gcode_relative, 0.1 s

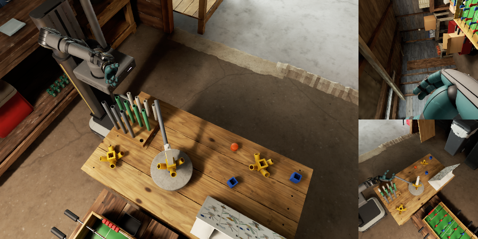R 502 -228 1288, 67 3 75, 43 -83 -35, 37, tips 6 15 104, 18 64 106, 4 65 106. Base. Camera 1013 -591 1918, -28 42 -87, 86 51 -3

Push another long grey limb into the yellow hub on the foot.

G91 G1 X0.4 Y0.0 Z-0.2 A0.0 B0.0 C0.0 S37.4
M100 (base) -0.6 -25.5 -0.1
